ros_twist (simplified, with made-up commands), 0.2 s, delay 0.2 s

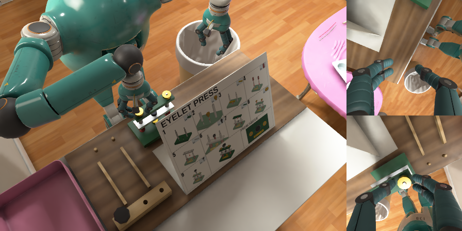R 415 -103 170, 0 0 -100, -45 -90 0, 36, tips 0 -27 146, 12 25 147, -12 26 147. L 374 232 214, 0 0 -100, -93 -37 0, 46, tips 0 32 145, 12 -31 146, -12 -31 146. Base. Camera 834 -287 900, -40 31 -86, 60 80 1

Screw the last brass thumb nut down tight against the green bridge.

right_twist: {linear: {x: -0.002, y: -0.002, z: 0.000}, angular: {x: 0.00, y: 0.00, z: -0.15}}
right_gripper: {position: 0.008}
right_thumb: {thumb_x: 0.000, thumb_y: 0.025, thumb_z: 0.000}
right_index: {index_x: 0.000, index_y: -0.016, index_z: 0.000}
right_middle: {middle_x: 0.000, middle_y: -0.020, middle_z: 0.000}
left_twist: {linear: {x: 0.000, y: 0.000, z: 0.000}, angular: {x: 0.00, y: 0.00, z: 0.00}}
left_gripper: {position: 0.046}
left_thumb: {thumb_x: 0.000, thumb_y: 0.000, thumb_z: 0.000}
left_index: {index_x: 0.000, index_y: 0.000, index_z: 0.000}
left_middle: {middle_x: 0.000, middle_y: 0.000, middle_z: 0.000}
cmd_vel: {linear: {x: 0.000, y: 0.000}, angular: {z: 0.00}}
